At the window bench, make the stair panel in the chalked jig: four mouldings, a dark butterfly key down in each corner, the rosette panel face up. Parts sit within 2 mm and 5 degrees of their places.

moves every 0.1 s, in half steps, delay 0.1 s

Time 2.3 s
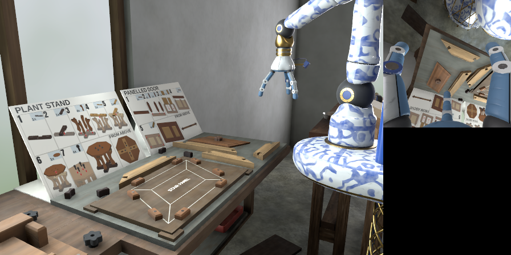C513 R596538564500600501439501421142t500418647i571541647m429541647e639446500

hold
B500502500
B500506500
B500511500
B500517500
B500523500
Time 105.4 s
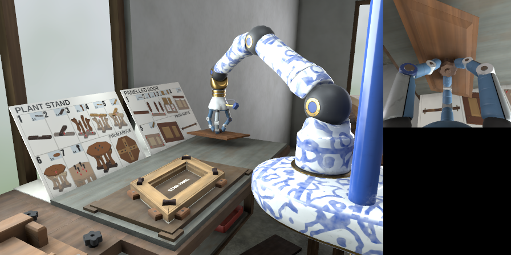C513 R534577581500600502403500474029t500479646i520512646m479512646e560482507

R466470402499538502500e482434427
R462486390499540502500e478440423
R460494385497542501500
R463498384497542501500
R461500383497542501500
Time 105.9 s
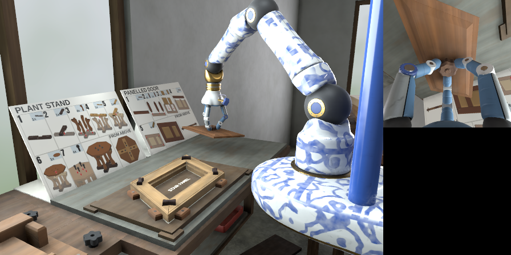C513 R524571554498600502400498510029t500479646i520512646m479512646e556466487

R461498383498542503500
R462498386498540503500
R462498386496540502500
R460498385497542501500
R462498386497542501500
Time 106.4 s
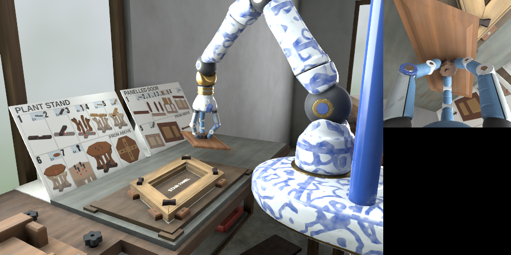C513 R513571522496600502412495547029t500479646i520512646m479512646e556457468

R462498386496540502500
R462500386496542502500
R462500386496542502500
R462500386496542502500
R463504388496540502500
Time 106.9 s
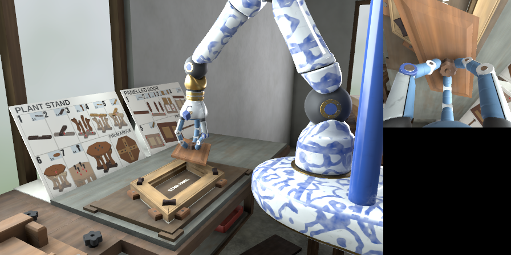C513 R502571491495600503437495577029t500479646i520512646m479512646e557454454

R467514398496538502500
R470522411497536501500
R477524436499526502500e478510466
R485522459499518502500
R494514478
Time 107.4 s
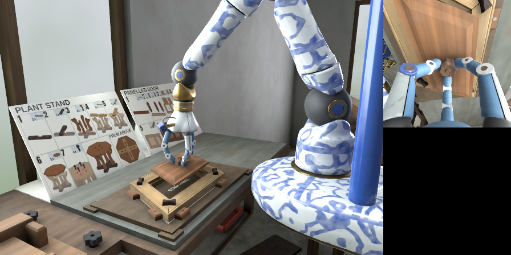C513 R494576467494600503463495593029t500479646i520512646m479512646e552456444

R498506492499504502500
hold
R500500500
hold
hold
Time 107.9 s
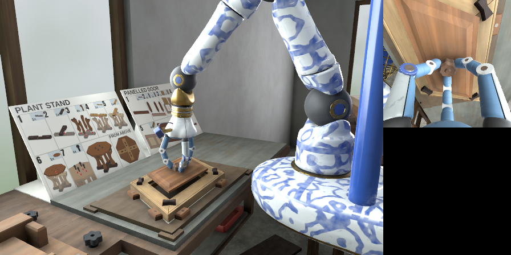C513 R493578465493600503466495594029t500479646i520512646m479512646e551456444

R499504502
R499510502499498502500
R497512501
R500510500
R503508499
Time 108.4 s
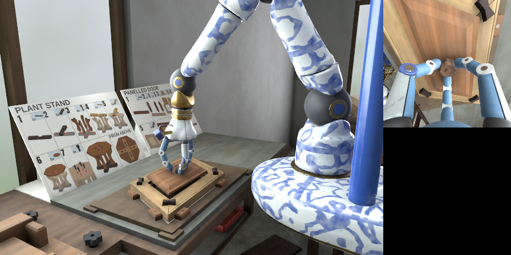C513 R493580466492600502465495594029t500479646i520512646m479512646e549457445

R504504500
R504500500
R504498500
R504502500499500497500
R502504501499500495500
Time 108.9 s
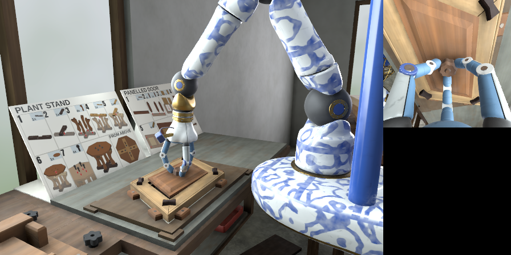C513 R494581465493600502465495594029t500479646i520512646m479512646e549457445

R497506501500500493500
R497506501500500493500
R497506501500500493500
R497506501499500495500
R497504501499500497500
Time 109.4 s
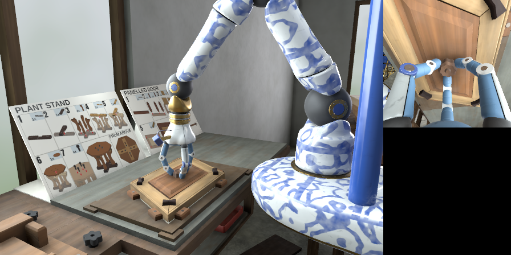C513 R494583466499600501465498594029t500479646i520512646m479512646e545460445

hold
hold
R500498500
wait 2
Ri479489489m521488488
R500500500t500510496i487493494m513493494
Rt500502499i498499499m502499499
Rt500499500i501500500m499500500
Rt500499500i501500500m499500500
Rt500498500i501501500m499500500
Rt500498500i502501500m498501500
Rt500497500i503501500
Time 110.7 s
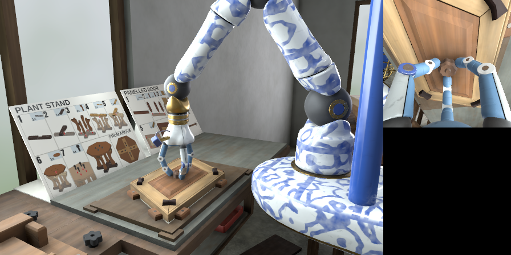C513 R493583466500600501465499594036t500475646i522513646m477514646e545460445

Ri503501500m498501500
Rt500498500i502501500
hold
Ri501501500
R500498500
Ri500501500
Rt500499500i499500500
Rm501500500
Rt500499500i500499500m500500501
hold
R500498500
R500492500
R502478501
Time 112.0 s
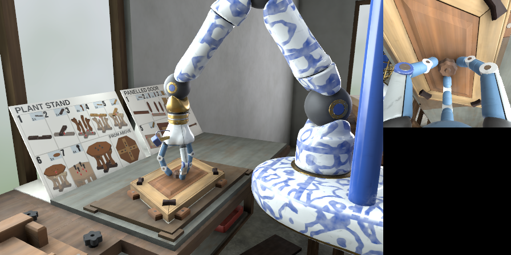C513 R493582466500600501465499594040t500472646i524514646m475515647e545460445

R504458500m500500499
R511436497t500495500i504503500m496502499
R517418494t500489501i509505501m491505500
R526408494t500485500i513508500m487507500
R533410496t500483500i515509500m485509500
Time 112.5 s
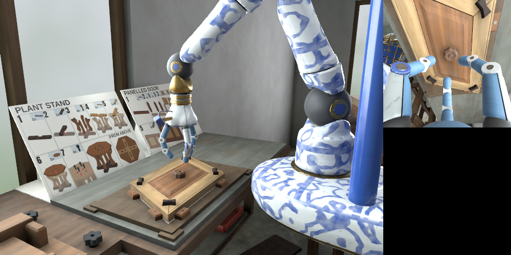C513 R497564465499600501465499594059t500462647i532519647m468519647e560452444

R535422495t500487500i512507500m488507500
R536444493t500493500
R532468493
R524488495
R516500496
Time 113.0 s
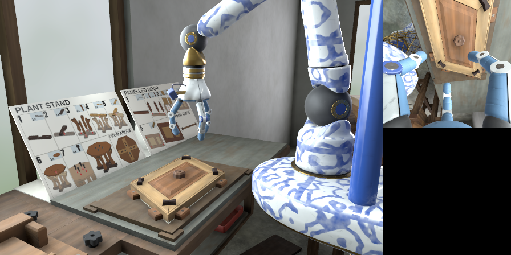C513 R506551463499600501465499594085t500449647i544525647m456525647e575448446

R508504498
R504502500
hold
hold
hold
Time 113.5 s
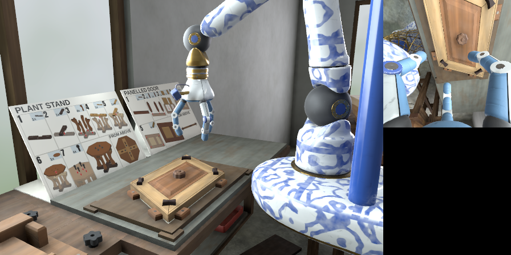C513 R507552463500600501465499594085t500449647i544525647m456525647e576448446

hold
hold
hold
hold
hold
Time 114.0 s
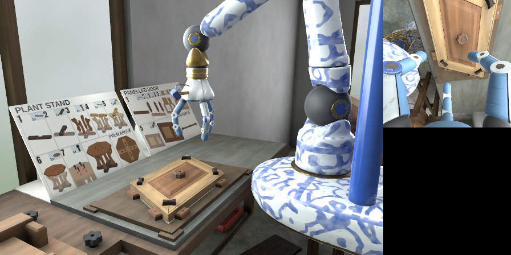C513 R507552463500600501465499594085t500449647i544525647m456525647e576448446

done
